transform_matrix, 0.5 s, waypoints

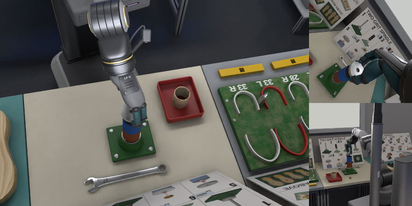R 655 -102 191, -1 0 -100, 100 -3 -1, 43, tips 13 9 105, 18 64 105, 3 65 105. Camera 941 -248 824, -39 27 -88, 43 90 9
matrix: 0.029 1.000 -0.006 0.655 1.000 -0.029 -0.004 -0.102 -0.004 -0.006 -1.000 0.191; gripper: 0.043; thumb: 0.013 0.009 0.105; index: 0.018 0.064 0.105; middle: 0.003 0.065 0.105

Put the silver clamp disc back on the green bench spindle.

matrix: 0.028 1.000 -0.006 0.657 1.000 -0.028 -0.005 -0.101 -0.005 -0.006 -1.000 0.175; gripper: 0.028; thumb: 0.013 0.024 0.103; index: 0.017 0.054 0.104; middle: 0.004 0.060 0.104
